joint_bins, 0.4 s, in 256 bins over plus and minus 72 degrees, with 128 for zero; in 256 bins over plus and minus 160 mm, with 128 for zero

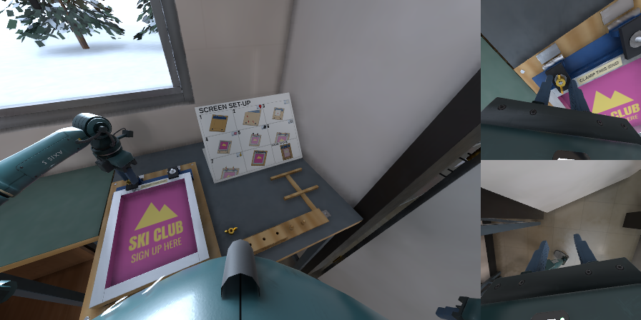R joints 75 132 -125 134 -136 45 71, 120 -489 -9, 16 -19 -97, -77 -64 -1, 50. L joints 55 59 -53 88 -107 96 0, 481 388 74, -1 0 -100, -39 -92 0, 32. Torso joints 374. Base. Head 0 43. Camera 112 0 507, 73 0 -68, 0 -100 0

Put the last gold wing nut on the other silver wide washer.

128 128 128 128 128 128 128 115 130 132 132 143 133 132 132 80 128 128 128 128 128 128
